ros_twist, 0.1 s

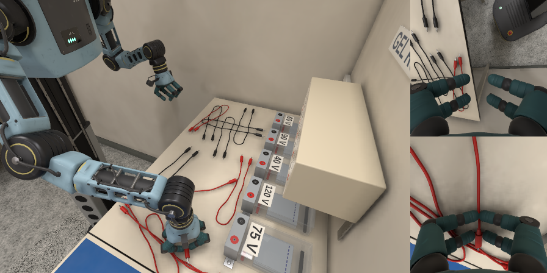R 471 -394 -8, 1 0 -100, 96 29 1, 0, tips 19 -7 109, 19 8 109, -19 14 109, -19 -13 109. L 331 165 131, 22 -10 -97, -84 48 -24, 24, tips 19 20 109, 19 -20 109, -19 -20 109, -19 21 109. Base. Camera 551 -643 580, -7 78 -63, 100 7 -2

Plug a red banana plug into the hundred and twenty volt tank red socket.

right_twist: {linear: {x: 0.000, y: 0.000, z: 0.000}, angular: {x: 0.00, y: 0.00, z: 0.00}}
right_gripper: {position: 0.000}
right_thumb: {thumb_x: 0.000, thumb_y: 0.017, thumb_z: -0.047}
right_index: {index_x: 0.000, index_y: -0.053, index_z: -0.077}
right_middle: {middle_x: 0.000, middle_y: -0.106, middle_z: -0.066}
right_ring: {ring_x: 0.000, ring_y: 0.106, ring_z: -0.066}
left_twist: {linear: {x: 0.000, y: 0.000, z: 0.000}, angular: {x: 0.00, y: 0.00, z: 0.00}}
left_gripper: {position: 0.024}
left_thumb: {thumb_x: 0.000, thumb_y: 0.000, thumb_z: 0.000}
left_index: {index_x: 0.000, index_y: 0.000, index_z: 0.000}
left_middle: {middle_x: 0.000, middle_y: 0.000, middle_z: 0.000}
left_ring: {ring_x: 0.000, ring_y: 0.000, ring_z: 0.000}
cmd_vel: {linear: {x: 0.000, y: 0.000}, angular: {z: 0.00}}
